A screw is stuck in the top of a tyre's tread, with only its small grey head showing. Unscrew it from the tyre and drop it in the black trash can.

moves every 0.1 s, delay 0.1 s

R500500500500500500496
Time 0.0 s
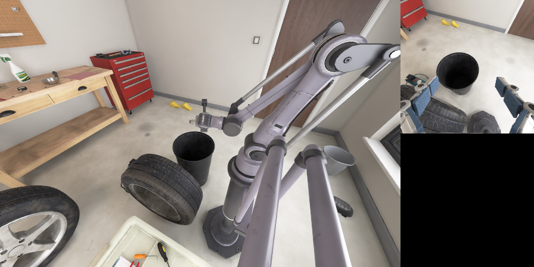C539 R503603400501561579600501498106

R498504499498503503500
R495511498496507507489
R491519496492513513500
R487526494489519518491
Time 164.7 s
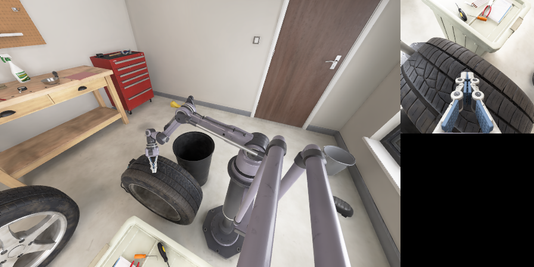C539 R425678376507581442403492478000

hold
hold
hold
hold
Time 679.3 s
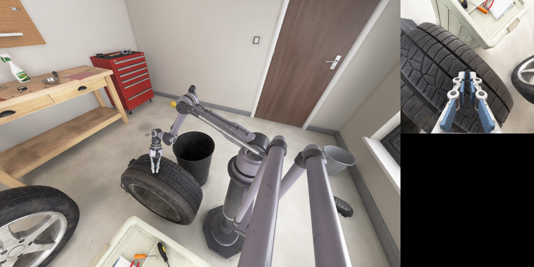C539 R427676375490587452409472469008

hold
R500499501
R500499502
R500500501
R500500499
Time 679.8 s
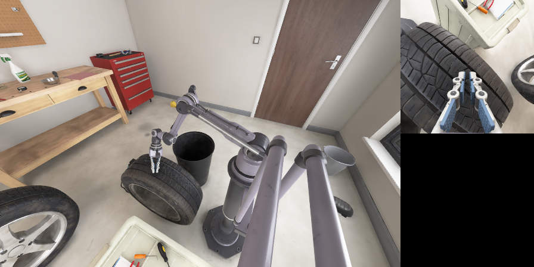C539 R427676375490587452409472469008

hold
R499500499
hold
hold
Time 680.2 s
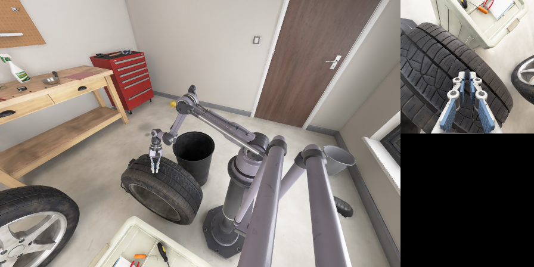C539 R427676375490587452409472469008

R501500501
R501500502
R500500501
R500500499
hold
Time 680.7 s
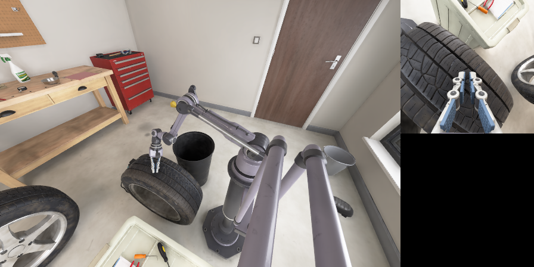C539 R427677375490587452409472469008

R500500499
hold
hold
R500501500
R500502500
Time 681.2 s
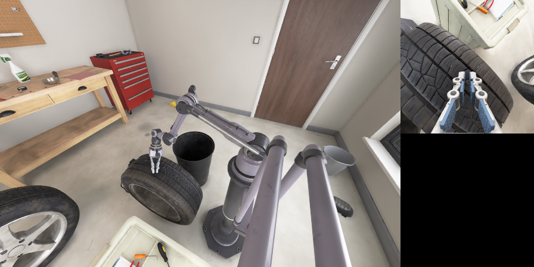C539 R427677375490587452409472469008

R500502500
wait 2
R500502500
R500503500500500500503
R500502500500500500503
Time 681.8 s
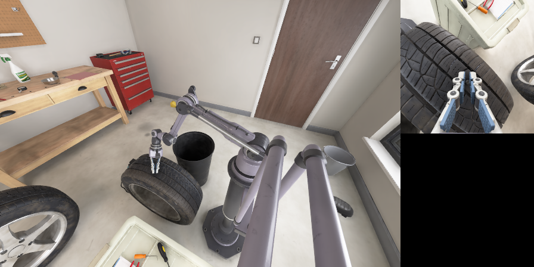C539 R427677375490587452409472469008

R500502501500501500497
hold
R500501501
R501501502501500499497
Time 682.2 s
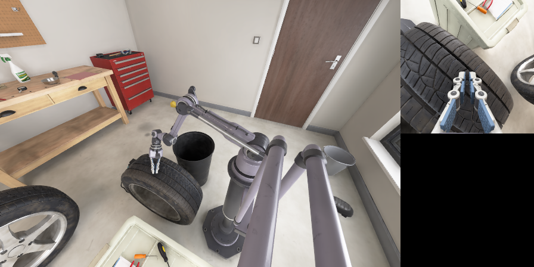C539 R427677375489587451409472469007

hold
hold
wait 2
R501499501501500499507
R501497501
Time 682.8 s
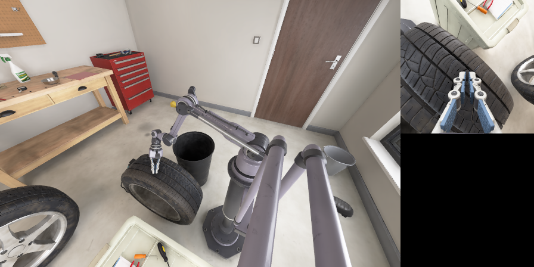C539 R427677375490587451409472469006

R501497500500500500500
R500499500500500500495
hold
hold
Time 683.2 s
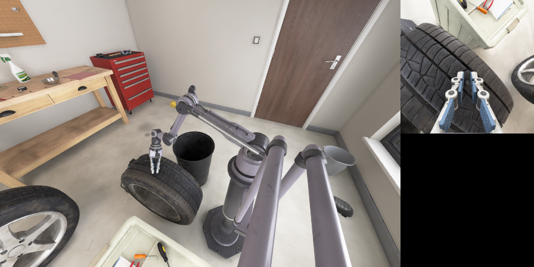C539 R427677375490587452409473469013

hold
hold
R501499501500502500500
R501499502500503500500
hold
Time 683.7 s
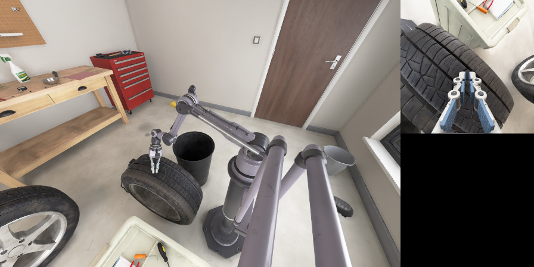C539 R427677375490587452409473469006

R499501499
hold
hold
hold
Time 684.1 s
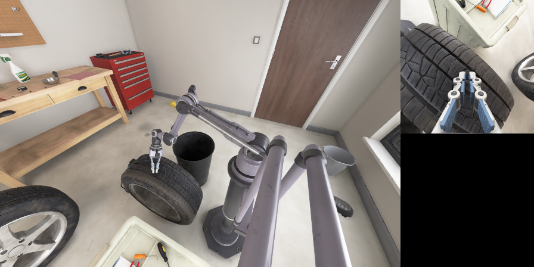C539 R427677375489587452408473471006

R501500501
R501499501
hold
R499500499
hold
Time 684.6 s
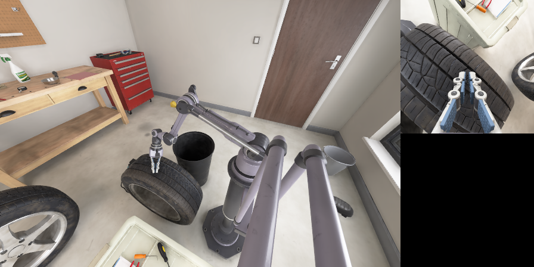C539 R427676375489587452408473471006

hold
hold
R500501500
R500502500
hold
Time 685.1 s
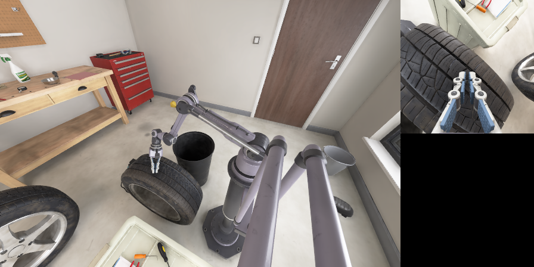C539 R427677375489587452408473471006

R500502500
R501503501
R501504501
R501505502
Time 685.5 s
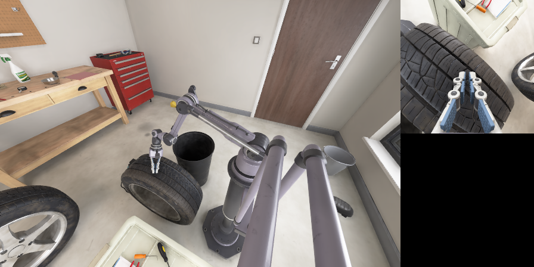C539 R427677375489587452408472471007

R501506502
hold
hold
R501502501
R501499501
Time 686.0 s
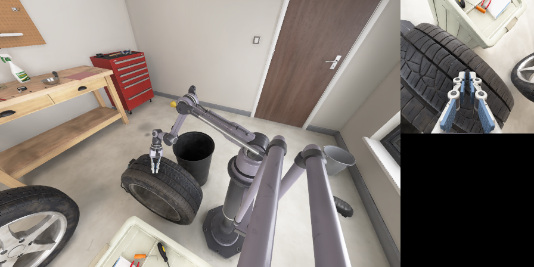C539 R427677375488587451408472471007

R501498501
hold
hold
R499500498
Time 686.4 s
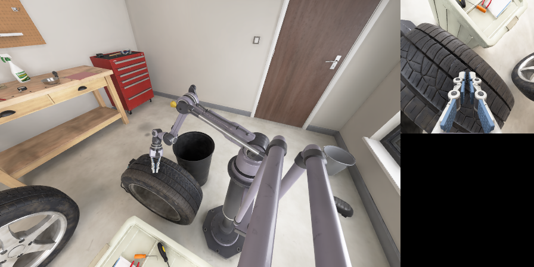C539 R427677375489587452408473472006

hold
hold
hold
R500500501
R500500502
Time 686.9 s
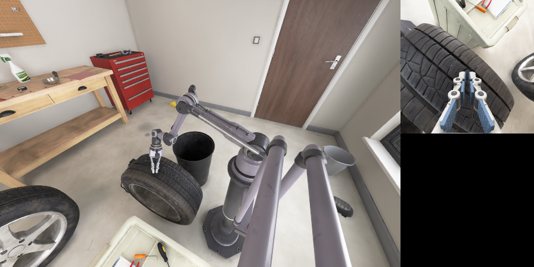C539 R427677375489587452408473471006

R500500501
R500500499
hold
hold
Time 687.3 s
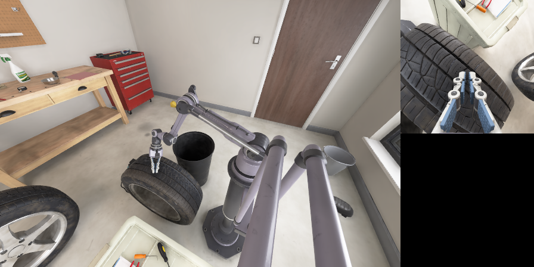C539 R427677375489587452408473471006

hold
hold
R500500501
R500500500
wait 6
R499501499
hold
hold
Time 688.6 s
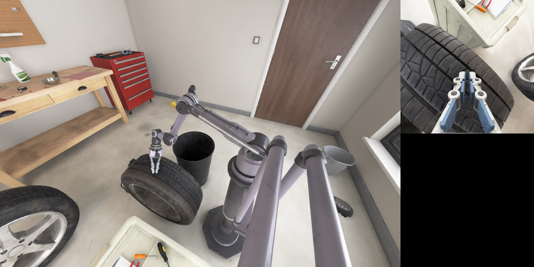C539 R427677375489587452408473471006

hold
R501499501
R501499502
hold
R499500499
hold
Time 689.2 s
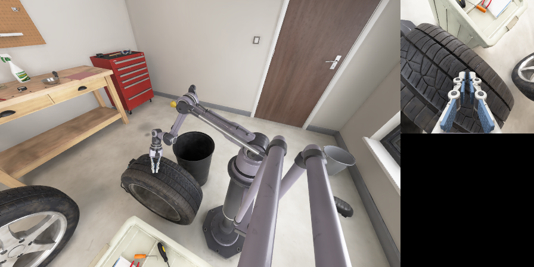C539 R427677375489587452408473471006

hold
hold
R500501500
R500502500
R500502500
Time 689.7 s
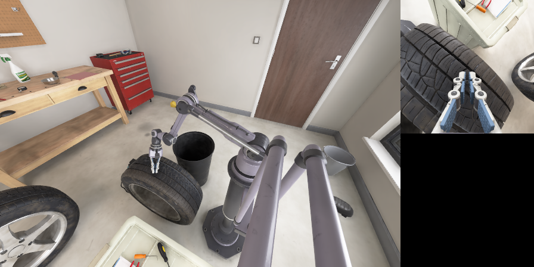C539 R427677375489587452408473471006

R500502500
R500503501
R500504501
R501505501
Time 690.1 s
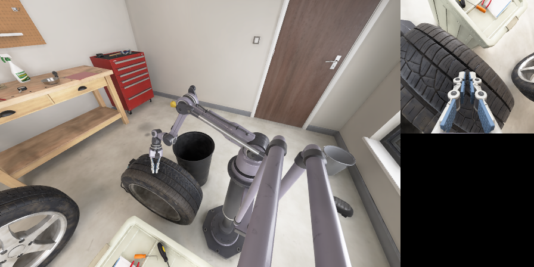C539 R427677375489587452408472471007

R501506502
hold
hold
R501505503
R501503503501501500493
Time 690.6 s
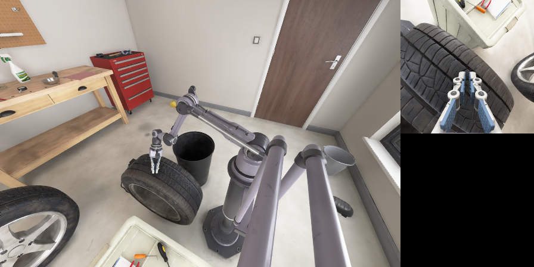C539 R427677375488587451408472471007

hold
hold
hold
hold
